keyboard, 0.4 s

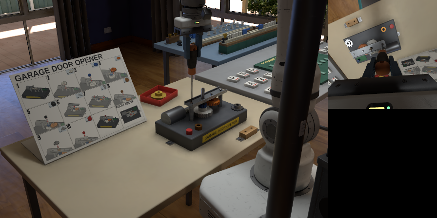R 84 350 1119, -1 100 0, -88 0 -47, 31. Base. Camera 645, -1 44 90, 100 3 0

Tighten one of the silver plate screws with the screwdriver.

> w1 i1 q48 x9
